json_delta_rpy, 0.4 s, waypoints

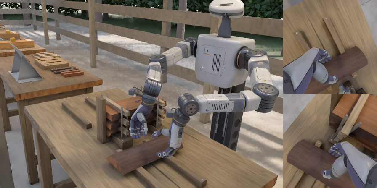R 700 90 104, 27 54 -80, 9 -84 -54, 65, tips 15 7 124, 21 87 125, 4 86 125, -13 87 122, -28 89 109. L 698 209 113, 28 -75 -59, -7 -63 77, 60, tips 15 -9 124, 21 -84 126, 4 -84 125, -13 -85 122, -28 -87 109. Base. Camera 1323 899 688, -57 -74 -35, -80 60 3

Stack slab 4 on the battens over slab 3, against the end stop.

{"right": {"position": {"x": -1.1, "y": 8.7, "z": -38.4}, "rotation": {"roll": 0.3, "pitch": 0.1, "yaw": -0.2}, "grip": 0.69, "thumb": {"thumb_x": 0.0, "thumb_y": -1.5, "thumb_z": 0.0}, "index": {"index_x": 0.0, "index_y": 1.6, "index_z": 0.0}, "middle": {"middle_x": 0.0, "middle_y": 2.1, "middle_z": 0.0}, "ring": {"ring_x": 0.0, "ring_y": 2.1, "ring_z": 0.0}, "little": {"little_x": 0.0, "little_y": 1.0, "little_z": -0.5}}, "left": {"position": {"x": -0.3, "y": -3.0, "z": -41.7}, "thumb": {"thumb_x": 0.1, "thumb_y": 0.1, "thumb_z": -0.1}, "index": {"index_x": 0.0, "index_y": 0.1, "index_z": 0.0}, "middle": {"middle_x": 0.1, "middle_y": 0.3, "middle_z": -0.1}, "ring": {"ring_x": 0.0, "ring_y": -0.2, "ring_z": 0.0}, "little": {"little_x": -0.4, "little_y": 0.5, "little_z": 0.5}}}
